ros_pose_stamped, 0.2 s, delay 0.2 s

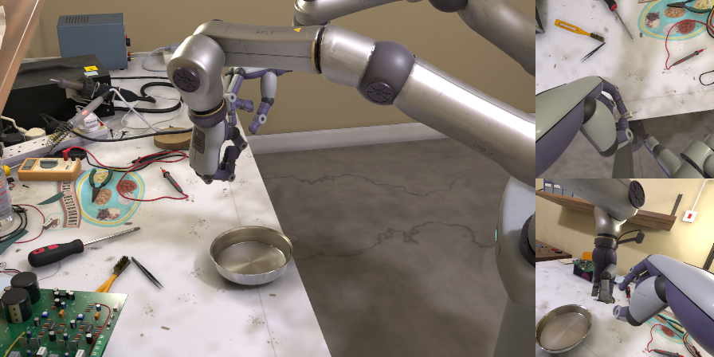R 618 213 225, -1 57 -82, 64 63 43, 12, tips 17 27 136, 25 75 138, 5 36 99, -11 31 89. L 608 260 162, -33 -74 -59, -35 -49 80, 0, tips 17 -39 113, 24 -60 114, 6 -32 83, -11 -29 73. Camera 163 1211 730, 32 -81 -50, -93 -38 1
right_pose: {position: {x: 0.6176, y: 0.2133, z: 0.2247}, orientation: {x: -0.326, y: -0.897, z: -0.279, w: 0.107}}
right_gripper: {position: 0.0119}
right_thumb: {thumb_x: 0.0167, thumb_y: 0.0273, thumb_z: 0.1364}
right_index: {index_x: 0.0246, index_y: 0.0752, index_z: 0.1377}
right_middle: {middle_x: 0.0055, middle_y: 0.0363, middle_z: 0.0985}
right_ring: {ring_x: -0.0109, ring_y: 0.0309, ring_z: 0.0886}
left_pose: {position: {x: 0.6081, y: 0.2596, z: 0.1624}, orientation: {x: 0.860, y: -0.236, z: -0.068, w: 0.446}}
left_gripper: {position: 0.0000}
left_thumb: {thumb_x: 0.0173, thumb_y: -0.0387, thumb_z: 0.1131}
left_index: {index_x: 0.0238, index_y: -0.0595, index_z: 0.1140}
left_middle: {middle_x: 0.0055, middle_y: -0.0321, middle_z: 0.0825}
left_ring: {ring_x: -0.0110, ring_y: -0.0286, ring_z: 0.0731}

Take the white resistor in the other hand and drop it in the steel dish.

right_pose: {position: {x: 0.6202, y: 0.2262, z: 0.2149}, orientation: {x: -0.319, y: -0.895, z: -0.290, w: 0.113}}
right_gripper: {position: 0.0121}
right_thumb: {thumb_x: 0.0168, thumb_y: 0.0270, thumb_z: 0.1365}
right_index: {index_x: 0.0243, index_y: 0.0759, index_z: 0.1380}
right_middle: {middle_x: 0.0055, middle_y: 0.0364, middle_z: 0.0987}
right_ring: {ring_x: -0.0109, ring_y: 0.0310, ring_z: 0.0887}
left_pose: {position: {x: 0.5984, y: 0.2591, z: 0.1725}, orientation: {x: 0.839, y: -0.242, z: -0.076, w: 0.482}}
left_thumb: {thumb_x: 0.0174, thumb_y: -0.0405, thumb_z: 0.1112}
left_index: {index_x: 0.0238, index_y: -0.0556, index_z: 0.1120}
left_middle: {middle_x: 0.0055, middle_y: -0.0322, middle_z: 0.0829}
left_ring: {ring_x: -0.0109, ring_y: -0.0286, ring_z: 0.0729}
